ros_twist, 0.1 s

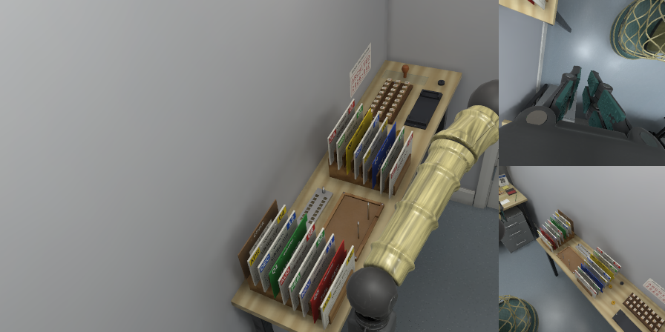R 539 334 270, 0 0 -100, -100 -2 0, 15. Base. Camera 368 790 1317, 46 -55 -70, -85 -49 -17

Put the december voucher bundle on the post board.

twist: {linear: {x: 0.050, y: -0.030, z: 0.055}, angular: {x: 0.00, y: 0.00, z: 0.00}}
gripper: {position: 0.015}
cmd_vel: {linear: {x: 0.000, y: 0.000}, angular: {z: -0.01}}
